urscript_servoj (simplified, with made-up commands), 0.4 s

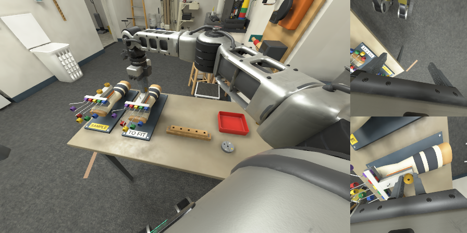R joints 92 17 -95 47 -85 88 -9, 600 -159 955, 0 0 -100, 63 -78 0, 24. L joints -30 126 50 122 -56 85 -125, 334 227 1095, 0 0 -100, 0 100 0, 110. Torso joints 405. Base. Head -31 47. Camera 109 -40 1277, 58 -35 -73, -51 -86 0
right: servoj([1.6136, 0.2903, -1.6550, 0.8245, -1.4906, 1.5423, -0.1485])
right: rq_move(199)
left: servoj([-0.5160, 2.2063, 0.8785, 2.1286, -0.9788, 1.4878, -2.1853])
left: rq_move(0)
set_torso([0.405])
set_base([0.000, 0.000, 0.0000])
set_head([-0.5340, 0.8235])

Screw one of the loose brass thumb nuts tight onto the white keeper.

right: servoj([1.6175, 0.2923, -1.6642, 0.8335, -1.4856, 1.5386, 0.7487])
right: rq_move(231)
left: servoj([-0.5151, 2.2063, 0.8789, 2.1292, -0.9784, 1.4880, -2.1846])
